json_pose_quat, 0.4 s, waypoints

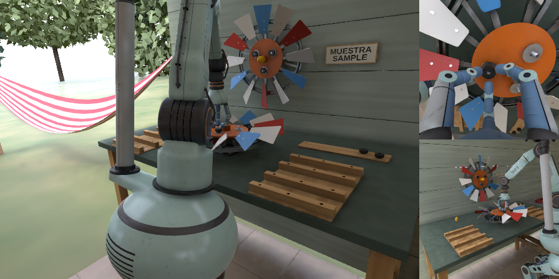R 323 200 119, 0 1 -100, 92 -39 0, 28, tips 0 -22 145, 23 8 146, -18 9 145. Base. Camera -472 -474 390, 70 64 -31, 66 -75 -6
{"arm": {"position": [0.323, 0.200, 0.119], "rotation": [0.004, -0.835, -0.550, -0.002], "gripper": 0.028, "thumb": [0.000, -0.022, 0.145], "index": [0.023, 0.008, 0.146], "middle": [-0.018, 0.009, 0.145]}, "base": [0.000, 0.000, 0.000]}

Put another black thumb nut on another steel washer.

{"arm": {"position": [0.357, 0.136, 0.155], "rotation": [0.004, -0.821, -0.571, -0.003], "gripper": 0.042, "thumb": [0.000, -0.029, 0.146], "index": [0.026, 0.015, 0.146], "middle": [-0.025, 0.014, 0.146]}}
